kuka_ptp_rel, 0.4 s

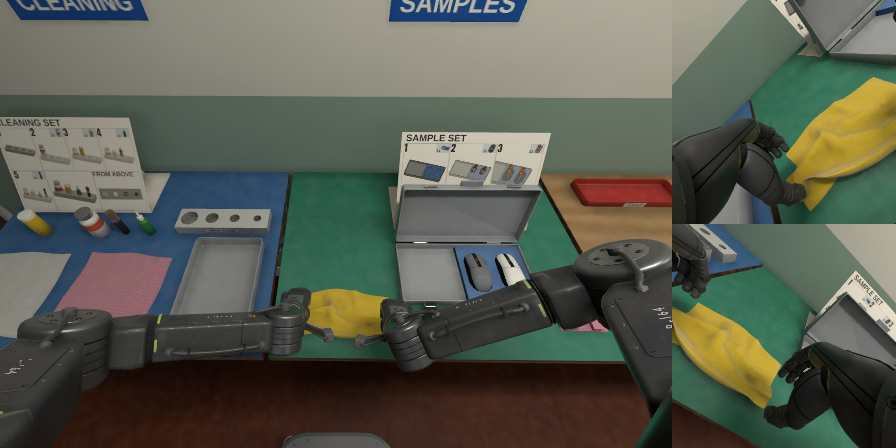R joints 62 34 -123 112 8 -72 120, 374 -110 111, -5 3 -100, 99 -10 -5, 38, tips 12 14 104, 18 64 105, 3 65 105, -11 65 102, -23 67 92. L joints 39 32 -94 100 -1 -66 92, 413 75 87, 1 0 -100, -100 4 -1, 44, tips 13 -11 105, 18 -67 105, 3 -68 105, -10 -68 102, -23 -70 92. Torso joints 937. Base. Head 0 52. Camera 130 0 800, 61 0 -79, 0 -100 0

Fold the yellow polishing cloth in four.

R: PTP_REL {A1 -2.10, A2 -4.66, A3 -1.42, A4 -8.42, A5 -2.59, A6 3.63, A7 0.08}
R: GRIP(38.2)
L: PTP_REL {A1 -0.46, A2 -0.51, A3 0.09, A4 -1.66, A5 -0.18, A6 0.65, A7 0.59}
L: GRIP(44.1)
